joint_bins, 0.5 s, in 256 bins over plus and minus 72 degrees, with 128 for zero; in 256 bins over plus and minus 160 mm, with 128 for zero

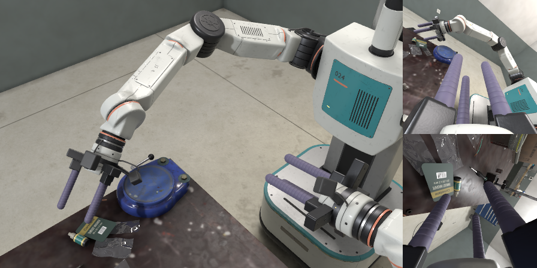R joints 112 25 62 57 101 39 28, 944 -158 79, 73 29 -61, -2 91 41, 75. L joints 114 53 81 76 151 83 -50, 667 162 282, 2 -98 -18, -71 -14 69, 44. Torso joints 394. Camera 1077 429 810, -47 -57 -68, -77 64 0

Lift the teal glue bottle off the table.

116 118 133 108 133 128 117 166 128 128 128 128 128 128 128 97 128
